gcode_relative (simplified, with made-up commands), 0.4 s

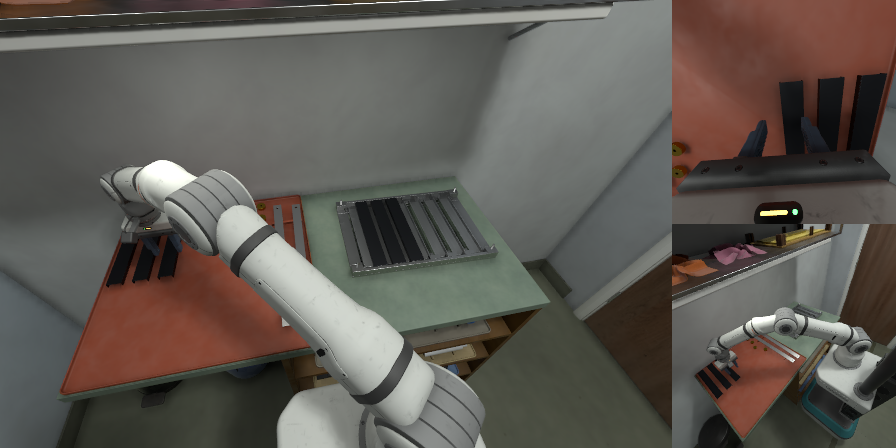R 585 489 884, 0 0 -100, -1 100 0, 48. Base. Camera 2 135 1519, 67 -13 -73, -19 -98 0

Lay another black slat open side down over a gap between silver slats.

G91 G1 X-0.1 Y4.3 Z-0.7
